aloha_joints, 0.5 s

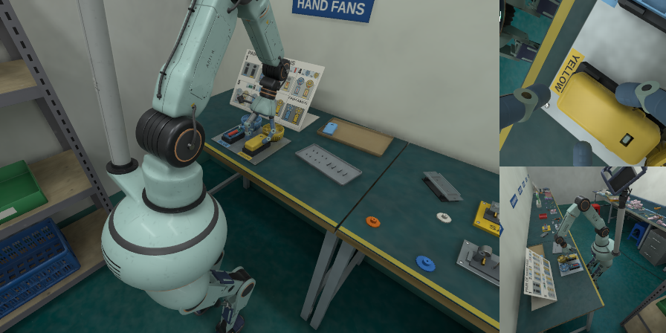R joints -8 23 112 3 61 6, 326 63 69, -42 0 -91, 91 1 -42, 62, tips 0 -39 146, 34 20 146, -34 20 146. Torso joints 258. Base. Camera -263 -483 572, 56 54 -63, 70 -72 0
[-0.139, 0.408, 1.951, 0.045, 1.058, 0.104, 0.44, 0.000, -0.039, 0.146, 0.034, 0.020, 0.146, -0.034, 0.020, 0.146, 0.258, 0.000, 0.000, 0.000]

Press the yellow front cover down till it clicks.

[-0.138, 0.390, 1.946, 0.044, 1.082, 0.104, 0.45, 0.000, -0.039, 0.146, 0.034, 0.020, 0.146, -0.034, 0.020, 0.146, 0.258, 0.000, 0.000, 0.000]
